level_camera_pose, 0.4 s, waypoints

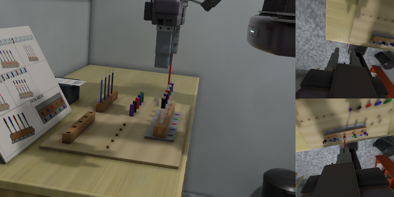R 83 126 1071, 0 100 0, 17 0 99, 1. L 42 113 755, 0 100 0, 17 0 99, 34. Base. Camera 369, 2 25 97, 100 -9 0
R521531518500600500517500599001 L511528439500600500517500599034 B500500500

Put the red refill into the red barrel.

R521540518500600500517500599000
